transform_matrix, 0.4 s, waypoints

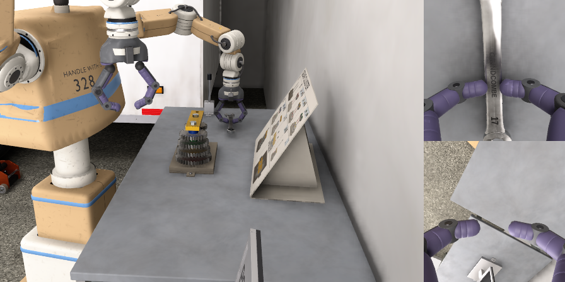R 302 -246 291, 0 0 -100, 76 65 0, 28, tips 0 -23 130, 0 22 131. L 360 511 17, 0 0 -100, -97 -23 0, 12, tips 0 14 129, 0 -15 130. Base. Camera 679 -1048 562, -23 90 -36, 97 25 1
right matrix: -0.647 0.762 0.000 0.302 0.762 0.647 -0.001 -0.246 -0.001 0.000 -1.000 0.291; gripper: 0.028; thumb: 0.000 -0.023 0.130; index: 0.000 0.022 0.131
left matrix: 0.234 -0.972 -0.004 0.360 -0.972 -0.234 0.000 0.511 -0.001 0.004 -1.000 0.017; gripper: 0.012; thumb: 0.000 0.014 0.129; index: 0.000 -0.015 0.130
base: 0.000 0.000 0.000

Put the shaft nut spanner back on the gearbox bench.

right matrix: -0.647 0.762 0.001 0.302 0.762 0.647 0.000 -0.246 0.000 0.001 -1.000 0.291
left matrix: 0.024 -1.000 -0.006 0.362 -1.000 -0.024 -0.001 0.500 0.001 0.006 -1.000 0.035; gripper: 0.000; thumb: 0.000 0.011 0.128; index: 0.000 -0.010 0.127
